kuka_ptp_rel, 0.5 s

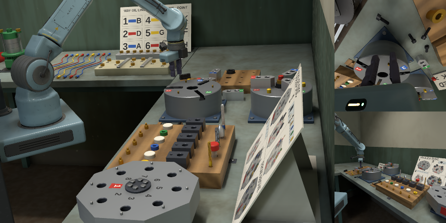R joints -20 43 -34 97 14 59 25, 597 -26 124, 0 0 -100, 93 38 0, 26. Torso joints 514. Base. Camera -166 -1643 622, 37 86 -35, 90 -43 -9

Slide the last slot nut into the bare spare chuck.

PTP_REL {A1 -12.44, A2 13.19, A3 -12.71, A4 -14.47, A5 9.46, A6 13.87, A7 50.10}
